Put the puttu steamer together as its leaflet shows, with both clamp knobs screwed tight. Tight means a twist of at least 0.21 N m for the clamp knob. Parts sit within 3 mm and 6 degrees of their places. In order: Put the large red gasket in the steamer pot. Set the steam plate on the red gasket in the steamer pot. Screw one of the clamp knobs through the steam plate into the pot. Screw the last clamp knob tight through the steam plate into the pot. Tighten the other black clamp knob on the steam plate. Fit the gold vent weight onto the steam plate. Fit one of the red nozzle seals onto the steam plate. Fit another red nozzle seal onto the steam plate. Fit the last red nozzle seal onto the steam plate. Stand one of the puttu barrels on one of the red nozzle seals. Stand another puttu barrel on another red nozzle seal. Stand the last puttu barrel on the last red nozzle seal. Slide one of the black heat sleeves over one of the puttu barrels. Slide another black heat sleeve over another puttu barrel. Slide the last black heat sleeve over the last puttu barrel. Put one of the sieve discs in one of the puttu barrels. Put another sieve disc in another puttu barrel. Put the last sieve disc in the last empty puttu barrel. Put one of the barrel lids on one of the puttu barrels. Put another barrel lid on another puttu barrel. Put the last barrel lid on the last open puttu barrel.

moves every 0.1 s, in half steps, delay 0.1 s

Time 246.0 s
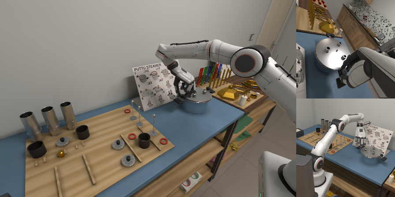C530 R554614452500600500598500479022t521545676i534588678m508588678r486561580l469559572e588537376

Rt500494500i500507500m500507500r500499502l501498503
Rt500494500r500500505l501496504
Ri500503500r500497508l500499506
Rr500499504l500499504
R502498498500490500500r500500503l501500503
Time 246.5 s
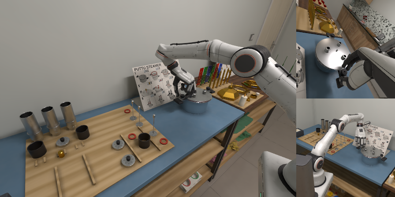C530 R554614452500600500598500479036t521538676i534595678m509595678r486559587l469557577e588537376

R504498494500462500500r500500503l501500502
R504496492500436500500l501500502
R502496492502422502500r500500503l500500502
R502496496502414502500r500500503l500500502
R502496496502410500500r500499502l500500502
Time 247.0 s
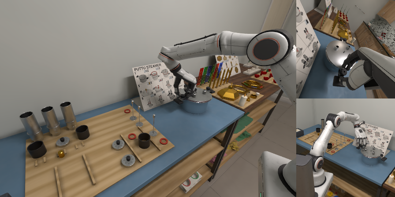C530 R554614451500600499596500529036t521538676i534595678m508595678r486559591l469556581e592524366

R502496496502408500500r500499502l500500502
R502496496502408502500r500499501l501500502
R504496498502408502500r500499501
R504496498502412502500l501499501
R502496496502416502500l500499501
